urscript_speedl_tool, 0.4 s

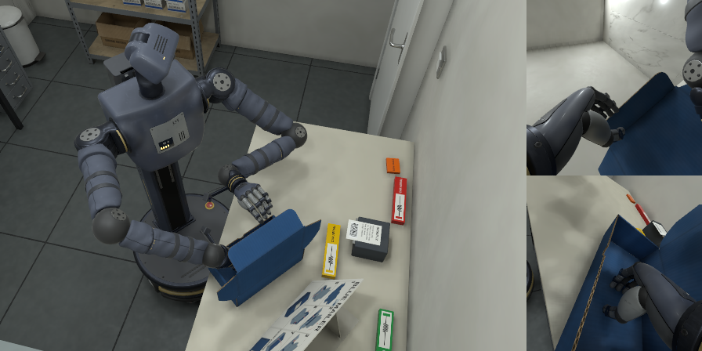R -55 1420 656, 0 100 0, 88 0 47, 36, tips 15 20 125, 21 70 125, 4 72 125, -13 72 122, -27 74 109. L 3 1179 694, 59 28 -76, -3 95 32, 31, tips 15 -24 124, 21 -70 125, 4 -69 125, -12 -70 122, -28 -72 109. Base. Camera 1437, 1 81 59, 100 -1 0

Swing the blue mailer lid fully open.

speedl(in_tool([0.000, 0.000, 0.001, 0.00, 0.00, 0.00]), a=5) # right
rq_move(204) # right
set_thumb([0.000, 0.001, -0.002]) # right
set_index([0.000, 0.004, -0.001]) # right
set_middle([0.000, 0.000, 0.000]) # right
set_ring([0.000, 0.000, 0.000]) # right
set_little([0.000, 0.000, 0.000]) # right
speedl(in_tool([0.000, 0.000, 0.000, 0.00, 0.00, 0.00]), a=5) # left
rq_move(174) # left
set_thumb([0.000, 0.000, 0.000]) # left
set_index([0.000, 0.000, 0.000]) # left
set_middle([0.000, 0.000, 0.000]) # left
set_ring([0.000, 0.000, 0.000]) # left
set_little([0.000, 0.000, 0.000]) # left
set_base([0.000, 0.000, 0.000])
